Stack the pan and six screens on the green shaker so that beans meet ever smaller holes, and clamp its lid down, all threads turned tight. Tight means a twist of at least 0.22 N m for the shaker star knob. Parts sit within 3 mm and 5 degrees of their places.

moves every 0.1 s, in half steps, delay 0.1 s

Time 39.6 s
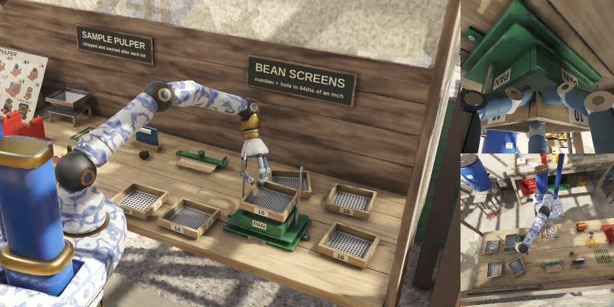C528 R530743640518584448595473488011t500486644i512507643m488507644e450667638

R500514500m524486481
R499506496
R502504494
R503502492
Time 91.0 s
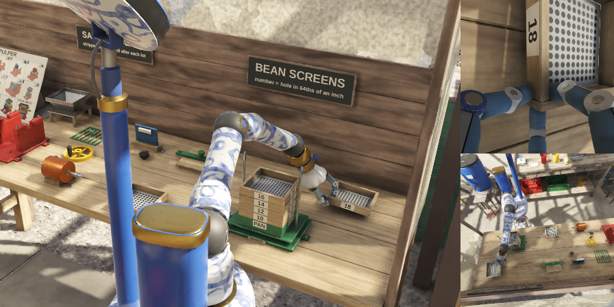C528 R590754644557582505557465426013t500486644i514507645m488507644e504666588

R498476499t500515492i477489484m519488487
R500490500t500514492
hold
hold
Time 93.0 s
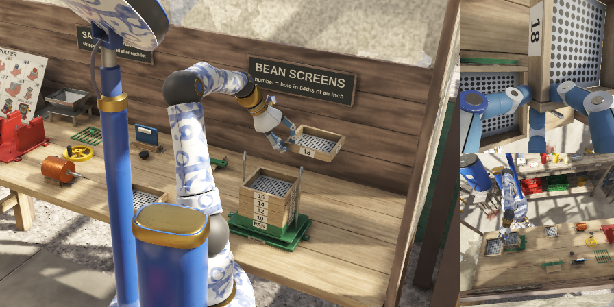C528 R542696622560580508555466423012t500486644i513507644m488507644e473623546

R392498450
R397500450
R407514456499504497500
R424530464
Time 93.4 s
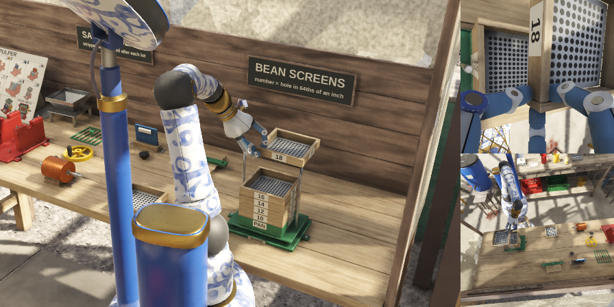C528 R521697612561579508554467423012t500486644i513507644m488507644e471618532

R449558477
R474580489
R492580497
R498560499
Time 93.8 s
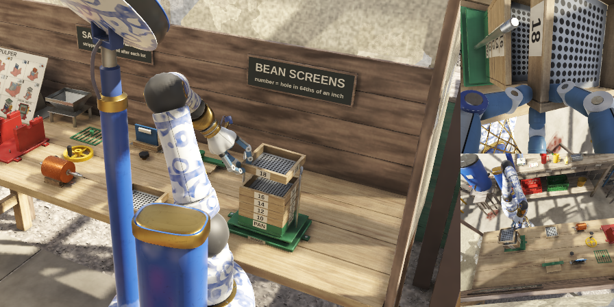C528 R514709609561579507553466422012t500486644i513507644m488507644e467620533

R501530498
Rt500512494i476490482m519490488
hold
hold
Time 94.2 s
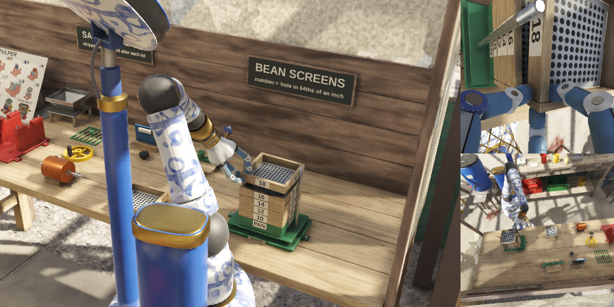C528 R514715609561579507553466422012t500486644i512507644m488507644e463622537

R497504503496496505500
R495510507491494512500
R498512506
R501508504497498503500
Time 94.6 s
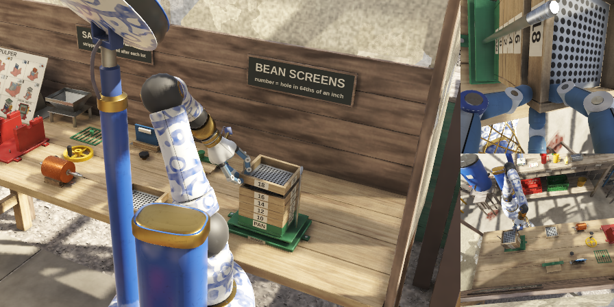C528 R514717610556582506557466425012t500486644i512507644m488507644e464622538

R502506501
R506502502
R508502503
R506502502503500497500
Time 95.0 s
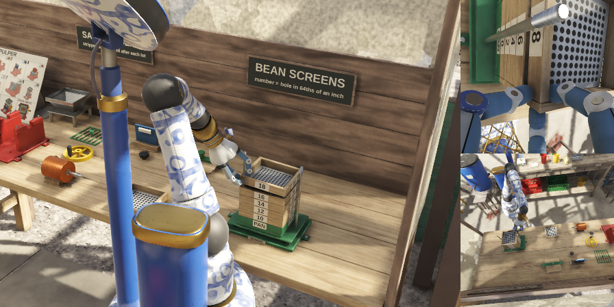C528 R515718611556583505558466426012t500486644i512507644m488507644e464623540

R502506501504500495500
R499508497503500492500
R496508499
R496506499i475490481m519491489
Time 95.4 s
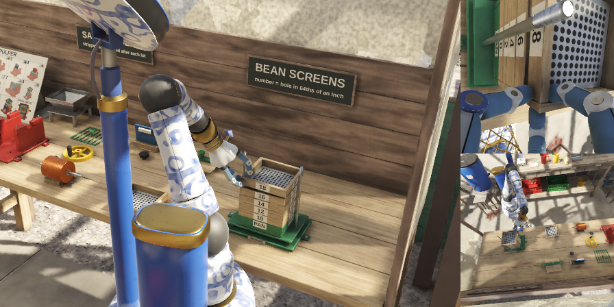C528 R515720610558581506556465425012t500486644i512507644m488507644e462624541

R496502499
Rt500509496i481492487m515493492
R498500499t500503499i493497497m505497498
Rt500499500i501500500m499500500
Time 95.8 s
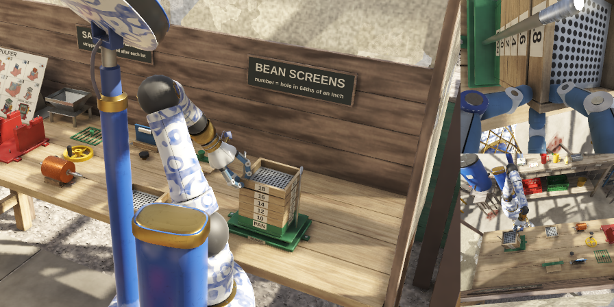C528 R514720610558581506556465425012t500486644i512508644m488507644e461624541

Rt500499500
Rt500498499i501501499m499501499
Rt500498500i501501499m498501500
Rt500493501i505503500m494504501
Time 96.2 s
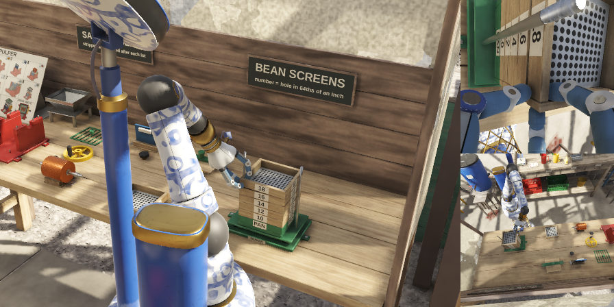C528 R514720610559581507556465425017t500483644i515509645m486508644e461624541

Rt500490502i509505501m491505502
Rt500491502i509505502m492505502
Rt500494501
Rt500497501m497502501
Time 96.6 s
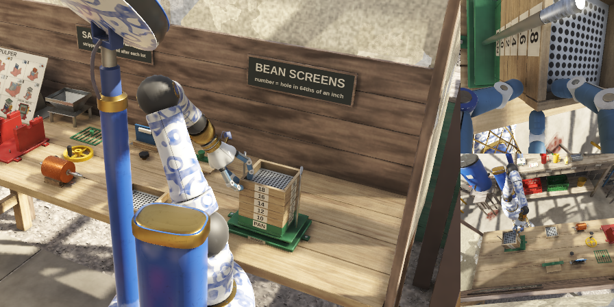C528 R514720610559581507556465425037t500474646i524514646m477513646e461624541

R502496501
R504494501
hold
hold
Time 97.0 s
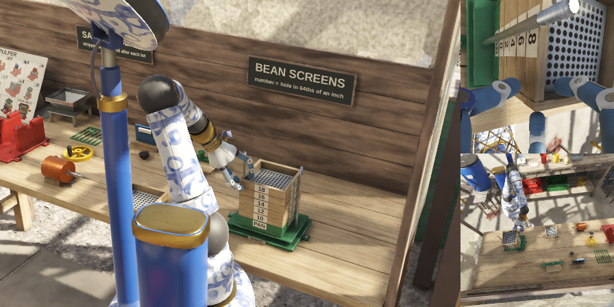C528 R515720611559581507556465425040t500472647i525514646m476514647e462624541

hold
R498474499t500501500i499499500m501499500
R494452504500498500500t500507498i492495497m508495497
R484460515500490500500t500502500i498499500m502499500
R472484530501482498500t500505499i494497498m506497498
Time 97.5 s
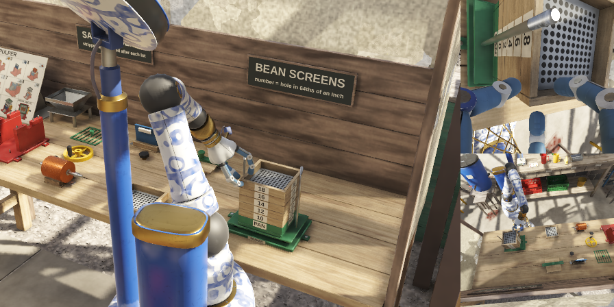C528 R514714611559581508557465426032t500476646i521512645m480511645e464622537

R455502548501472498500t500511496i487493494m513493494
R443512558503464499500t500499501i501501501m498501501
R439518563503460499500
R436518566504460499500m491505504
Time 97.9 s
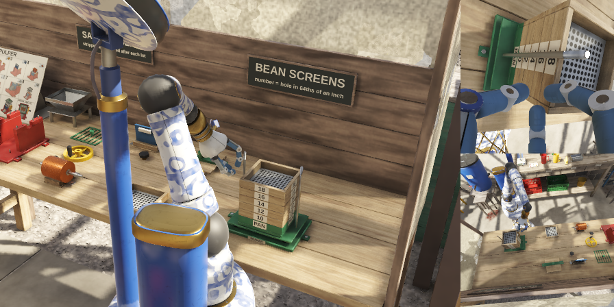C528 R504714622557580520571465439021t500480645i515509644m485509644e460624539

R436518564504460499500
R438516560504460499500t500499500
R438518554504460499500
R438520548504460499500
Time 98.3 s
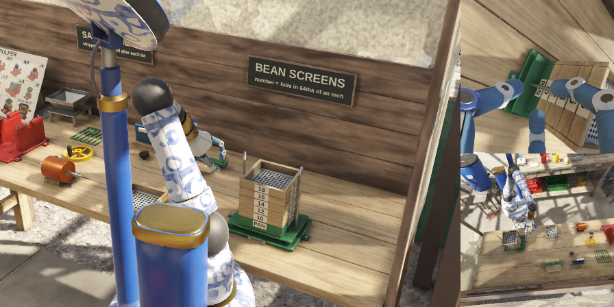C528 R490718635550579537585465461033t500475647i521512646m478512646e457627543

R437524539504458499500
R440524530504460501500
R442526519504460501500
R443528511504460501500
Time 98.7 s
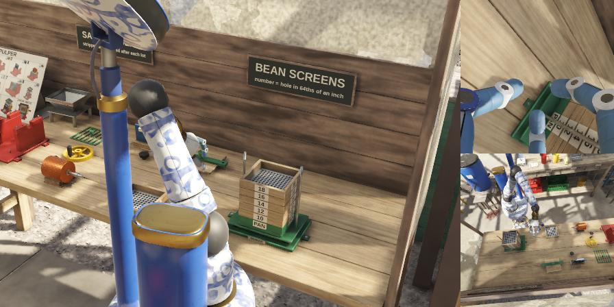C528 R477723643537577551592465486034t500475647i521513646m478512647e454629544

R442532502504460501500
R443532494504460501500
R443534486504460501500
R444536478503460503500
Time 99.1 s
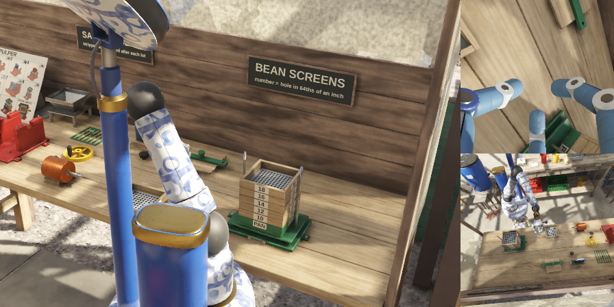C528 R464730644521576561593465512034t500475647i521513646m478512647e451630543

R446540468503460503500
R445542459504460501500
R446544451504462501500
R445546446503462503500e447530475
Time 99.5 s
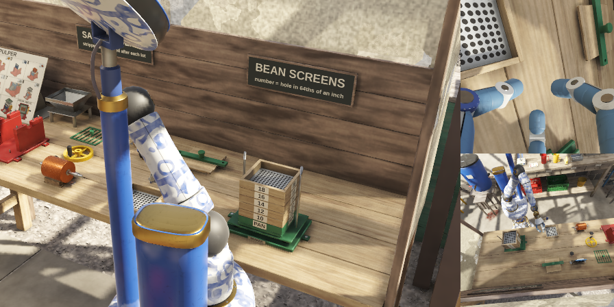C528 R452738637501575567586465537034t500475647i521513646m478512647e443633538

R448544445501462503500e452532479
R451542448501464503500e459530485
R462534459501470503500e469524491
R473524469501478503500e478518496
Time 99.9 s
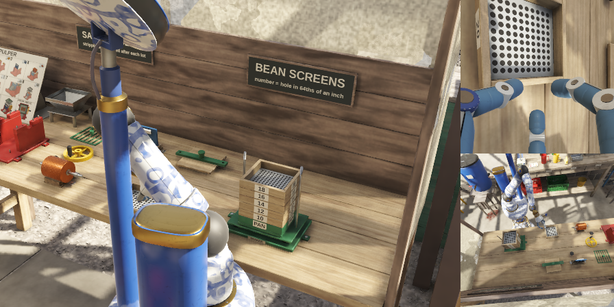C528 R440747626483573566574465558034t500475647i521513646m478512647e433640534

R485512484
R495504496
hold
hold
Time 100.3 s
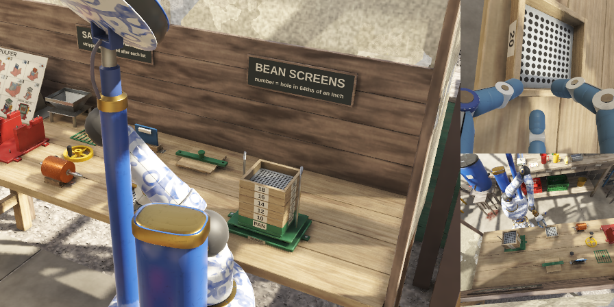C528 R437749623478573565570466563034t500475647i521513646m478512647e432641534

R497518497500498500500
R493536495500496500500
R492544499
R495542502500498500500
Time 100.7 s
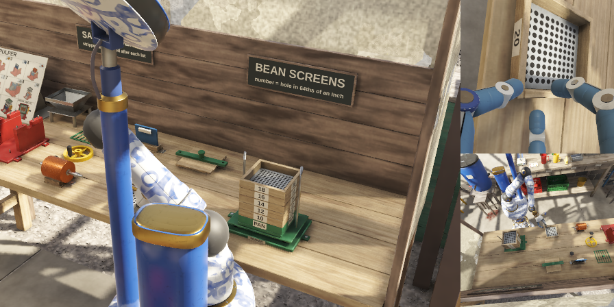C528 R437753622477573564569466564034t500475647i521513646m478512647e429644536

R497538503e474540514
R499532504t500503500i498499500m502499500e479536511
R500522500t500505500i496498500m504498500e485524505
R501512498t500501500i499499500m501499500e493512502
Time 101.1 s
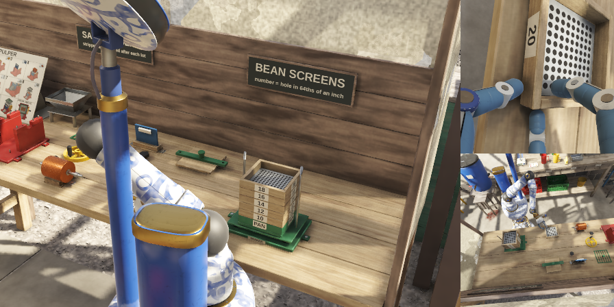C528 R436762623476573564568466564032t500476647i521512646m479512647e423653539

Rt500506498i493495497m508496497e498504499
Rt500512495i485491492m516491492
Rt500516492i480488488m521488488
Rt500511495i486492492m514492492
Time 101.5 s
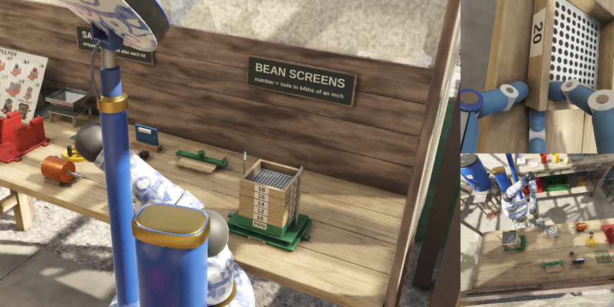C528 R436763623476573564568466564016t500483645i514508644m486508644e423654539

Rt500509496i488494494m513493493
R500490500i487494493
R500478500m513492493
R501464498t500509496i485493492
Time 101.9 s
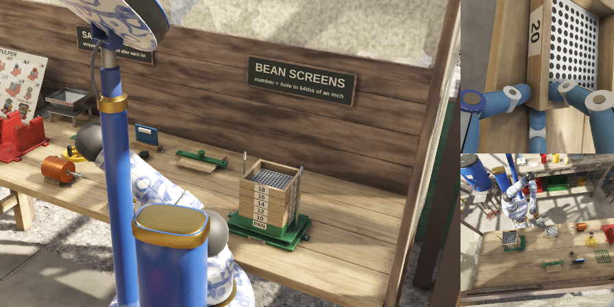C528 R436762623477573564568466564015t500484644i514507644m487508644e424653539

R501456498e524460485
R500456500t500511495i482491489m515490491e525460484
R502462501t500513493i480490487m518489488e522468487
R502476501e514482490
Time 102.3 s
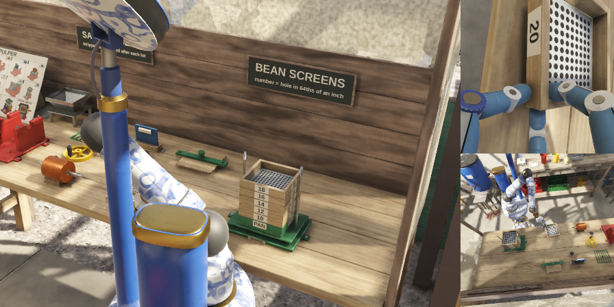C528 R436754622476573564568466565015t500485644i514507645m487508644e429645536

hold
hold
hold
R500466500
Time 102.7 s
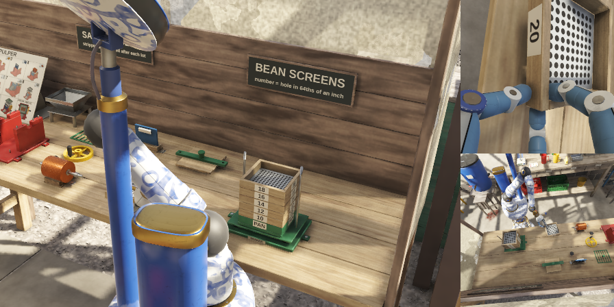C528 R436752623477574564568466565014t500485644i514508645m487507644e431643535

R498432499
R501404498502502501500e580420461
R500392500e601418456
R500384500502502501500
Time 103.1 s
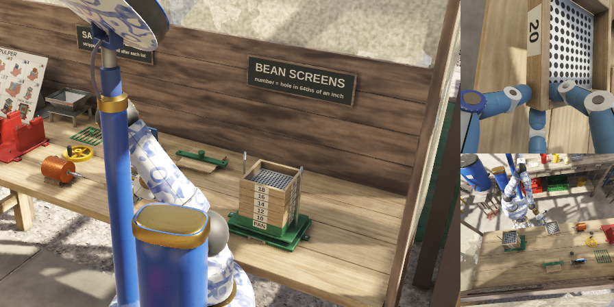C528 R436740622477573564569466564014t500485644i514507645m487508644e441632531

R504380499502502501500t500512494i479490486m517490489
R514384497502502501500
R527384497504504499500
R548394490
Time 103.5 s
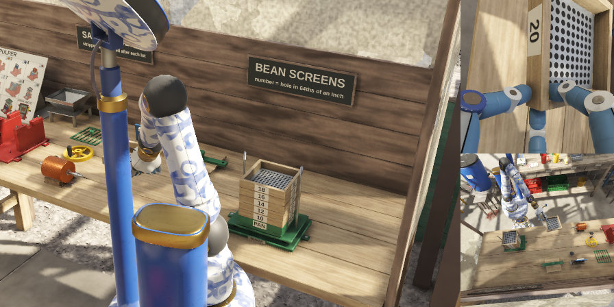C528 R438714622478573565570465562014t500485644i514507645m487508644e479615522

R566408483502502501500e616492450
R587432478502502501500e604500446
R602452477e599510444
R608474473502502501500e597518448
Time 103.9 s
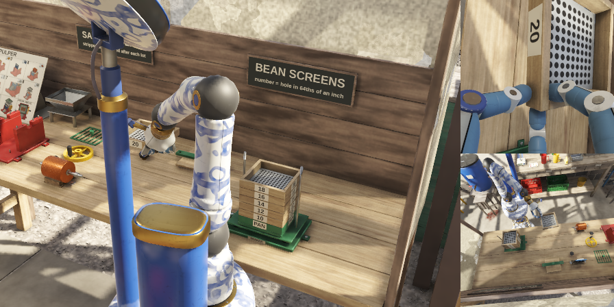C528 R453697618480572566571464560014t500485644i513508645m487507644e503615511

R611488474e589524447
R612498472501504498500e585532446
R612500472
R613500471503502499500
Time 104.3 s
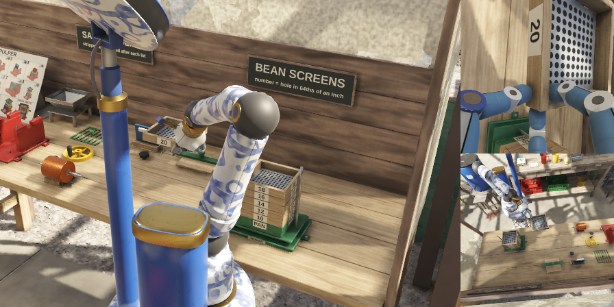C528 R473694613481572567572464559014t500485644i513508645m487507644e517619502

R615498471503502499500
R615500471503504499500e574560442
R612500472
R614500473
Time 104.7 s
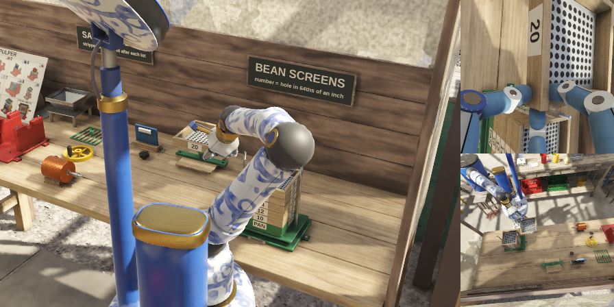C528 R500695606483571568573463558014t500485644i513508645m487507644e538634486

R615498471501504498500
R615498471t500511495i479490485m517491489e540568448
R612498472503504499500e536570453
R612500472e531568460
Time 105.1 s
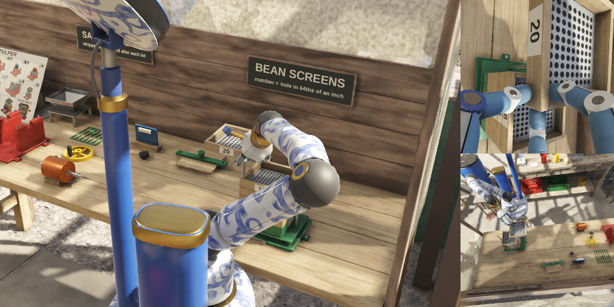C528 R524695600484572568574463556014t500485644i513507645m487507644e548649475

R607506475503504499500e521556465
R586528480e515544476
R559550485e512536485
R530558494e509524493
